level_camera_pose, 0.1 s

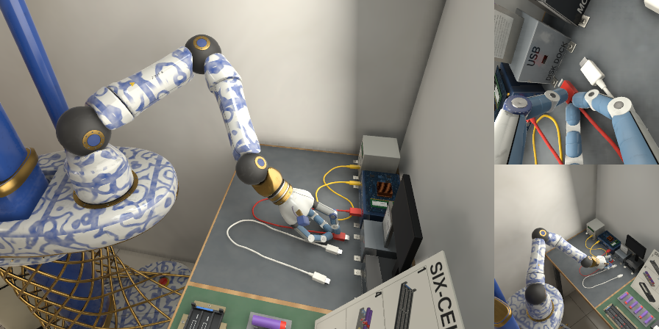R 176 638 537, 72 66 -21, -63 75 19, 8, tips 0 -21 146, 7 -1 142, -7 -1 142. Base. Camera 651, -2 62 79, 100 4 0
R544659384572566479437575519008t500500500i500500500m500500500 B500500500

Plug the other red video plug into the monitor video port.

R543657383572566479437575519005i487499493m512500494
